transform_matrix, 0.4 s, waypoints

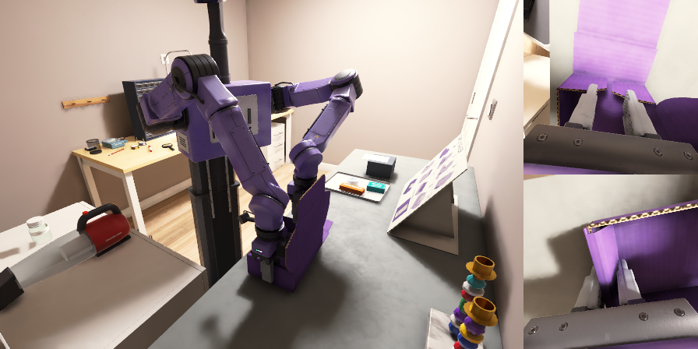R 528 -140 28, -1 2 -100, -41 91 2, 22. L 446 47 70, 1 0 -100, 91 41 1, 39. Base. Camera 945 -444 535, -76 51 -41, 57 82 -2
right matrix: -0.913 -0.408 -0.006 0.528 -0.408 0.913 0.017 -0.140 -0.002 0.018 -1.000 0.028; gripper: 0.022
left matrix: -0.409 0.912 0.013 0.446 0.912 0.409 -0.001 0.047 -0.006 0.012 -1.000 0.070; gripper: 0.039
base: 0.000 0.000 0.000

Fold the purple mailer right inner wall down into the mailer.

right matrix: -0.913 -0.408 -0.003 0.531 -0.408 0.913 0.001 -0.144 0.003 0.002 -1.000 0.026; gripper: 0.010
left matrix: -0.406 0.914 -0.004 0.444 0.914 0.406 0.000 0.046 0.001 -0.004 -1.000 0.060; gripper: 0.040
